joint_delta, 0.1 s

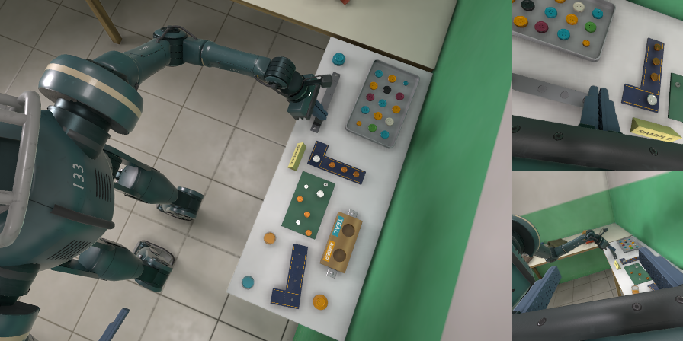R joints 20 24 14 133 -72 85 -23, 337 -130 1173, 13 99 -8, 99 -13 -3, 110. L joints -7 47 14 103 -133 62 5, 473 483 867, 64 4 -76, 7 -100 1, 2. Torso joints 408. Base. Camera 448 52 1847, -8 21 -97, 92 38 0

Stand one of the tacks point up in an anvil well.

L492494503479495481493499 B500500500
